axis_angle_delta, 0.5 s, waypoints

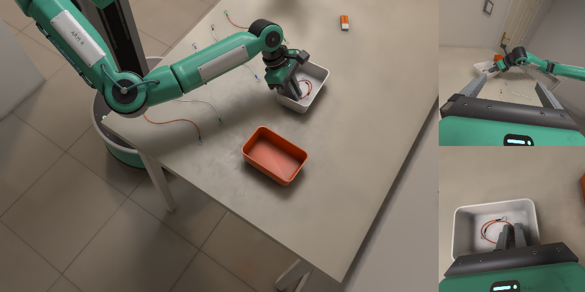R 694 95 19, 55 12 -83, 22 -97 1, 12. L 468 301 184, 53 -84 -10, -80 -53 27, 110. Camera 945 -484 856, -32 33 -89, 74 68 -2

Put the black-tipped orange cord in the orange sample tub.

right position: 0.0 -0.1 -0.3; rotation: -0.24 0.90 0.36 0.2; gripper: 0.2
left position: 0.0 0.0 0.0; rotation: 0.79 -0.61 -0.08 0.1
